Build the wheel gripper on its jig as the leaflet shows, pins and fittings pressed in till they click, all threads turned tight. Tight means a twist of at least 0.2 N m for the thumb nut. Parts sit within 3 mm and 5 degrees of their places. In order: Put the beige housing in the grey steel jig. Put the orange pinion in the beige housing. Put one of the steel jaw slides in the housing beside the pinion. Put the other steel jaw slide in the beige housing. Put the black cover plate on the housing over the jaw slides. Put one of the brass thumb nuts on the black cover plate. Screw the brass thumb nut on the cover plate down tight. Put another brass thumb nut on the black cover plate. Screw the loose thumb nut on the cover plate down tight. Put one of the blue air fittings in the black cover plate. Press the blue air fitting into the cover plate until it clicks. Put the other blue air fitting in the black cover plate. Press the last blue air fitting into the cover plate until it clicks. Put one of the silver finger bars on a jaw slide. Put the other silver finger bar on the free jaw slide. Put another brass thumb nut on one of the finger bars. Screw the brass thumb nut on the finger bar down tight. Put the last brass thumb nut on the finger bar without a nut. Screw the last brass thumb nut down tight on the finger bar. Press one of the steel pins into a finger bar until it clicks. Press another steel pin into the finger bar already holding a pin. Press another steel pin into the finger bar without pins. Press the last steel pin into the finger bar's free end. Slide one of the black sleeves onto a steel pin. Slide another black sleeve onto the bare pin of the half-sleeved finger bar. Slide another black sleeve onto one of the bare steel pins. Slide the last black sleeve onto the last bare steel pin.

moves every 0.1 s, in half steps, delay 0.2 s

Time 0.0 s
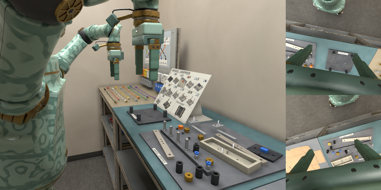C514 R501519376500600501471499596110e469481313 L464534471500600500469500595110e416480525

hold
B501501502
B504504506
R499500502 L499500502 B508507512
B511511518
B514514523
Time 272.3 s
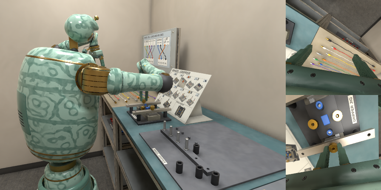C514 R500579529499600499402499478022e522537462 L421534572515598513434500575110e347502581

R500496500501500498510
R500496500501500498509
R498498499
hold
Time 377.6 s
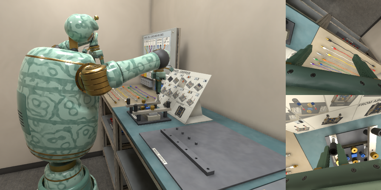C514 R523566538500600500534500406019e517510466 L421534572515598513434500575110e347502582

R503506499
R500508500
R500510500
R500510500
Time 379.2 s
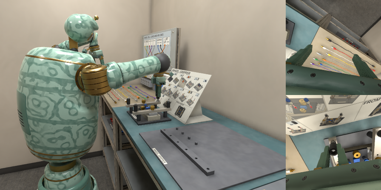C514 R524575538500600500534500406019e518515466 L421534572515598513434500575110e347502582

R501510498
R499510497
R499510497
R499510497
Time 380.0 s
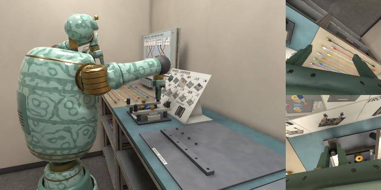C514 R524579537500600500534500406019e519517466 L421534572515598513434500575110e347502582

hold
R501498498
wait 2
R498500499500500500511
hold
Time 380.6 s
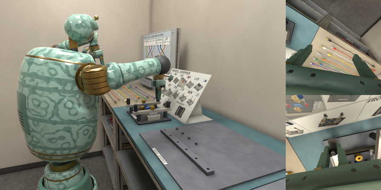C514 R524579537500600500534500406019e519517466 L421534572515598513434500575110e347502582

hold
R501498498
R501494498
R501478498
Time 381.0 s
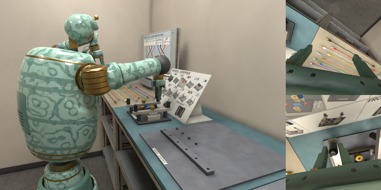C514 R524579537500600500534500406030e519517466 L421534572515598513434500575110e347502582

R499458496
R497444478
R494440454500500500505
R493456424
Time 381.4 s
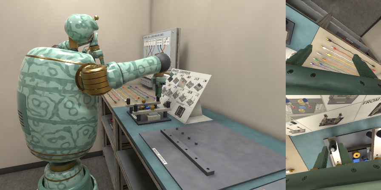C514 R523570534500600500534500406030e519512463 L421534572515598513434500575110e347502582

R493476405500500500515
R492488394
R490492392497500501513
R490492392
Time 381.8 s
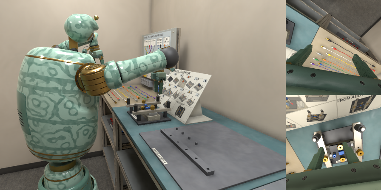C514 R522564515500600501534501406063e527507445 L421534572515598513434500575110e347503582

R490492392497500501514
R490492392
R490492392497500501519
R490492394
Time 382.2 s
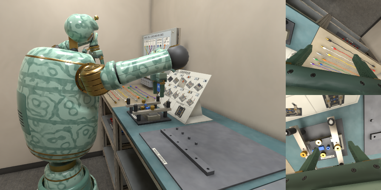C514 R520563495500600501535501406077e530507423 L421534572515598513434500575110e347503582

R490492394497500501514
R490492392
R490492392
R491492398
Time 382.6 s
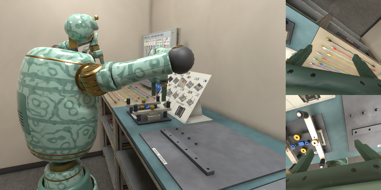C514 R518561469500600501535501406110e528509401 L421534572515598513434500575110e347503582

R493492405
R493494424
R494496446
R496498472
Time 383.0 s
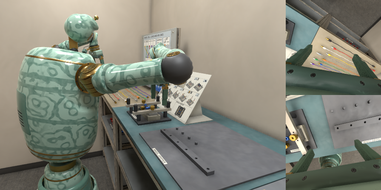C514 R516559453500600501535501406110e521515381 L421534572515598513434500575110e347503582

R499500491
hold
hold
hold
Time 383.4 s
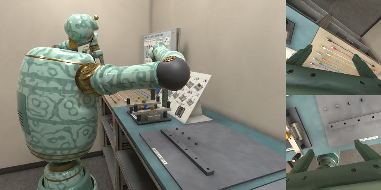C514 R516559449500600500535500406110e519516378 L421534572515598513434500575110e347502582

hold
hold
hold
hold
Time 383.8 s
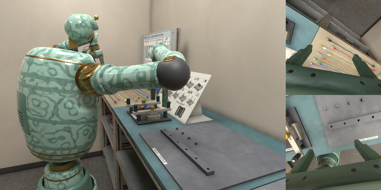C514 R516559449499600500535500406110e519516378 L421534572515598513434500575110e347502582

hold
hold
hold
hold
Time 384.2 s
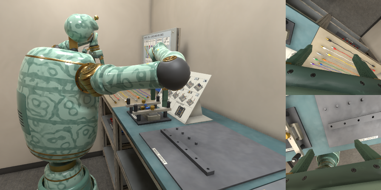C514 R516559449499600500535500406110e519516378 L421534572515598513434500575110e347502582

done
